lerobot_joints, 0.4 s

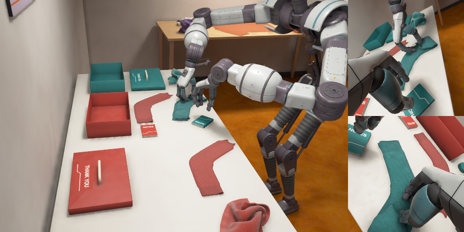R joints 100 49 -95 113 59 -69 54, 634 -138 34, -31 -10 -95, 91 26 -33, 28, tips 21 34 153, 30 82 154, 6 83 154. L joints 79 49 -63 110 79 -60 -18, 651 99 92, 1 -1 -100, -34 94 -1, 41, tips 21 -28 153, 30 -88 155, 6 -89 154. Torso joints 461. Base. Camera 1267 1401 789, -29 -83 -47, -95 32 2
{"right_j1.pos": 99.9, "right_j2.pos": 48.7, "right_j3.pos": -94.5, "right_j4.pos": 112.9, "right_j5.pos": 59.4, "right_j6.pos": -68.7, "right_j7.pos": 53.6, "right_grip.pos": 24, "right_thumb_x.pos": 21.1, "right_thumb_y.pos": 33.7, "right_thumb_z.pos": 152.9, "right_index_x.pos": 29.9, "right_index_y.pos": 82.3, "right_index_z.pos": 154.4, "right_middle_x.pos": 5.6, "right_middle_y.pos": 82.7, "right_middle_z.pos": 154.2, "left_j1.pos": 78.8, "left_j2.pos": 49.5, "left_j3.pos": -62.8, "left_j4.pos": 110.5, "left_j5.pos": 79.1, "left_j6.pos": -60.0, "left_j7.pos": -18.4, "left_grip.pos": 34, "left_thumb_x.pos": 20.9, "left_thumb_y.pos": -27.5, "left_thumb_z.pos": 153.2, "left_index_x.pos": 29.9, "left_index_y.pos": -88.5, "left_index_z.pos": 154.5, "left_middle_x.pos": 5.9, "left_middle_y.pos": -88.6, "left_middle_z.pos": 154.4, "t1.pos": 461.4, "forward.pos": 0.0, "left.pos": 0.0, "turn_left.pos": 0.0}

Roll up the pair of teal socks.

{"right_j1.pos": 97.8, "right_j2.pos": 51.9, "right_j3.pos": -94.5, "right_j4.pos": 118.0, "right_j5.pos": 46.2, "right_j6.pos": -63.2, "right_j7.pos": 60.2, "right_grip.pos": 28, "right_thumb_x.pos": 21.0, "right_thumb_y.pos": 31.3, "right_thumb_z.pos": 152.9, "right_index_x.pos": 30.0, "right_index_y.pos": 84.7, "right_index_z.pos": 154.4, "right_middle_x.pos": 5.5, "right_middle_y.pos": 85.2, "right_middle_z.pos": 154.2, "left_j1.pos": 78.7, "left_j2.pos": 49.5, "left_j3.pos": -62.9, "left_j4.pos": 110.5, "left_j5.pos": 79.0, "left_j6.pos": -59.9, "left_j7.pos": -18.4, "left_grip.pos": 34, "left_thumb_x.pos": 21.1, "left_thumb_y.pos": -27.2, "left_thumb_z.pos": 153.2, "left_index_x.pos": 29.8, "left_index_y.pos": -89.0, "left_index_z.pos": 154.5, "left_middle_x.pos": 6.0, "left_middle_y.pos": -88.3, "left_middle_z.pos": 154.3, "t1.pos": 462.7, "forward.pos": 0.0, "left.pos": 0.0, "turn_left.pos": 0.0}
